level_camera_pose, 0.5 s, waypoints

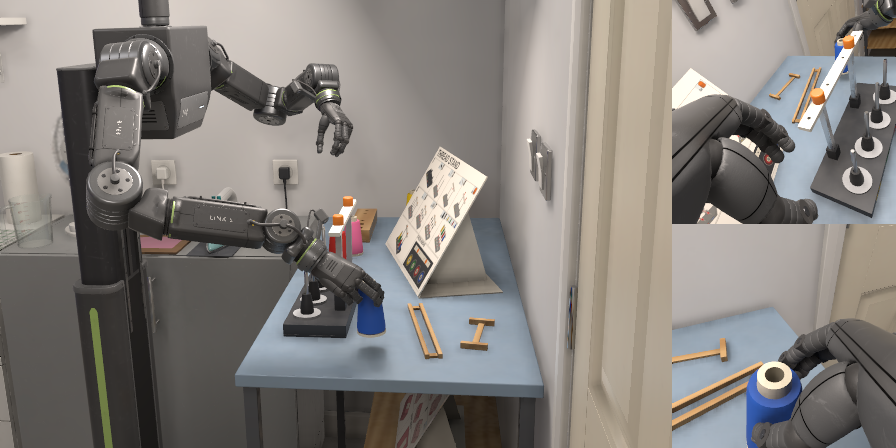R 46 487 1328, 51 77 39, 62 -1 -79, 36, tips 12 14 104, 20 62 105, 6 64 105, -8 34 48, -18 34 43. L -28 294 1807, -25 94 -23, -67 0 74, 40, tips 13 -13 104, 20 -66 105, 6 -65 106, -8 -34 55, -18 -32 50. Base. Camera 1449, -1 25 97, 100 3 0
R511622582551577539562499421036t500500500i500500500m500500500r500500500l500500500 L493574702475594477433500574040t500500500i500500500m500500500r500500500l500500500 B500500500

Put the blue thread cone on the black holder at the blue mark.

R483594592524578557592500461022t502512498i499494499m500493498l500501499 L493574702475594477433500574039t500499500i500501500r500500499l500500499
